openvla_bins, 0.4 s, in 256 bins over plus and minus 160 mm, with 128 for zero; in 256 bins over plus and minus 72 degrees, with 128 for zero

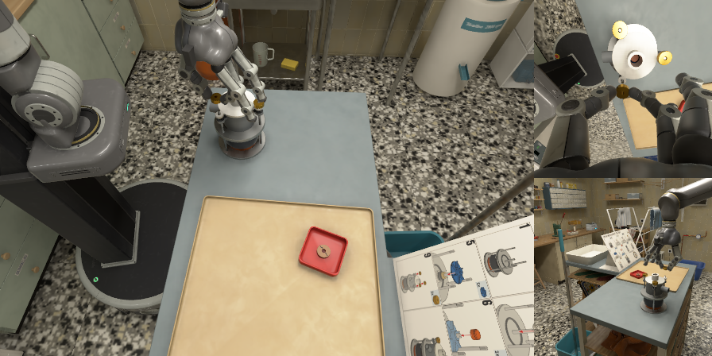R -111 -184 697, 2 53 85, 93 29 -20, 20, tips 0 -23 175, 30 94 176, 0 20 178, -30 95 176. Camera 1563, -2 -53 -85

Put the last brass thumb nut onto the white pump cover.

129 138 144 128 128 128 8 128 128 128 128 128 128 128 128 128 128 128 128
